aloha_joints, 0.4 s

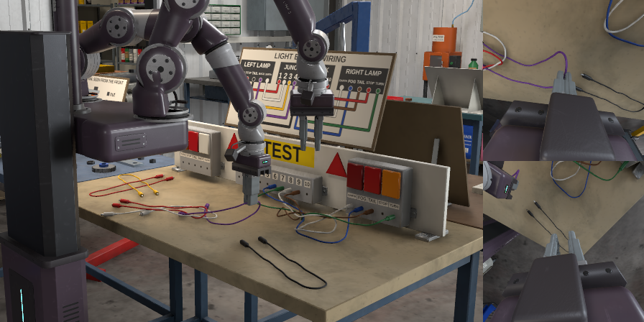R joints 40 20 10 121 17 28 -100, 333 -380 262, 10 9 -99, 70 -71 1, 21. L joints -53 58 16 75 0 31 54, 338 -181 89, -1 1 -100, 0 -100 -1, 3. Torso joints 876. Base. Camera -748 -1298 530, 67 71 -21, 73 -69 0
[-0.928, 1.021, 0.284, 1.314, -0.005, 0.535, 0.935, 0.03, 0.702, 0.357, 0.176, 2.116, 0.297, 0.490, -1.747, 0.22, 0.876, 0.000, 0.000, 0.000]

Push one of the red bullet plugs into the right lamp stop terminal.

[-0.997, 1.374, 0.159, 0.941, 0.004, 0.673, 0.997, 0.00, 0.701, 0.357, 0.175, 2.117, 0.298, 0.491, -1.747, 0.22, 0.876, 0.000, 0.000, 0.000]
